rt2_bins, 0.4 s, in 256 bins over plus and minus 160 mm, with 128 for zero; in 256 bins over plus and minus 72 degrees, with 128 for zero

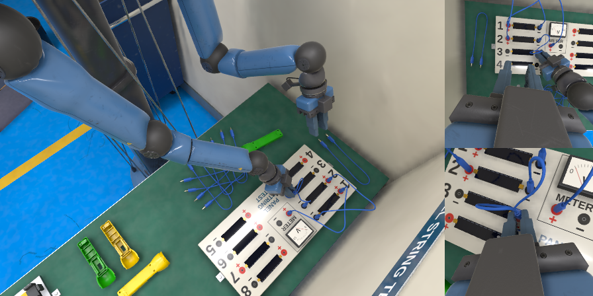R 588 83 54, 62 20 -76, 31 -95 0, 11. L 552 207 299, 47 -16 -87, -32 -95 0, 27. Base. Camera 561 -290 1011, -26 35 -90, 82 58 -1

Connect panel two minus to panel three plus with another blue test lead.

0 128 129 135 129 127 128 254 128 128 128 128 128 128 181 128 128 128
